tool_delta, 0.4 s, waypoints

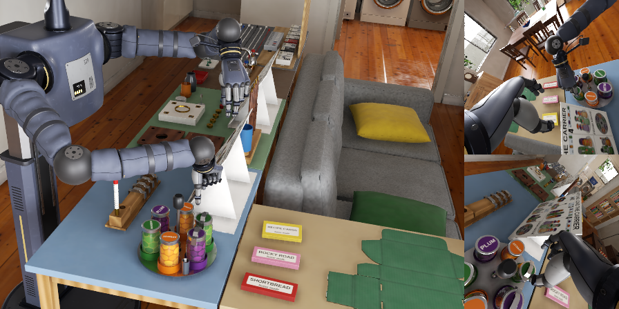R -33 843 1317, 0 100 0, 17 0 99, 43, tips 15 7 124, 16 86 125, 6 43 73, -10 41 62, -21 39 58. L 28 621 1437, 0 100 0, -24 0 97, 66, tips 15 -6 124, 24 -87 125, 6 -88 125, -10 -40 66, -21 -39 60. Base. Camera 1034, 3 48 88, 100 -7 0

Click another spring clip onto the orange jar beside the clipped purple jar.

R573554505500501451500t500500500i500500500m500500501r500500503l500500500 L500500500500500500501t500500500i500500500r500500499l500500500 B500500500
